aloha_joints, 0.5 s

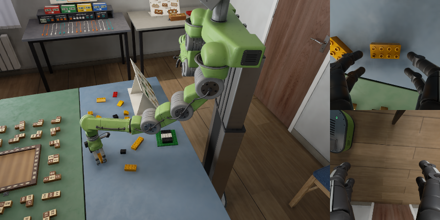R joints 89 1 43 65 125 141 104, 88 -646 121, 0 0 -100, 38 -93 0, 126, tips 18 -74 147, 18 74 147, -18 74 147, -18 -74 147. L joints -4 36 5 49 145 110 92, 620 154 40, 0 0 -100, -54 84 0, 84, tips 19 50 147, 18 -50 147, -18 -49 146, -18 50 147. Torso joints 762. Base. Camera 283 972 1074, -3 -76 -65, -100 2 2
[-0.077, 0.624, 0.086, 0.864, 2.529, 1.913, 1.597, 0.67, 0.019, 0.050, 0.147, 0.018, -0.050, 0.147, -0.018, -0.049, 0.146, -0.018, 0.050, 0.147, 1.556, 0.022, 0.756, 1.132, 2.188, 2.458, 1.818, 1.00, 0.018, -0.074, 0.147, 0.018, 0.074, 0.147, -0.018, 0.074, 0.147, -0.018, -0.074, 0.147, 0.762, 0.000, 0.000, 0.000]

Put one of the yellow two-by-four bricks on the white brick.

[-0.079, 0.660, 0.033, 0.806, 2.577, 1.804, 1.652, 0.47, 0.019, 0.038, 0.147, 0.018, -0.036, 0.147, -0.018, -0.037, 0.146, -0.018, 0.037, 0.147, 1.557, 0.022, 0.756, 1.132, 2.188, 2.458, 1.817, 1.00, 0.018, -0.074, 0.147, 0.018, 0.074, 0.147, -0.018, 0.074, 0.147, -0.018, -0.074, 0.147, 0.762, 0.000, 0.000, 0.000]
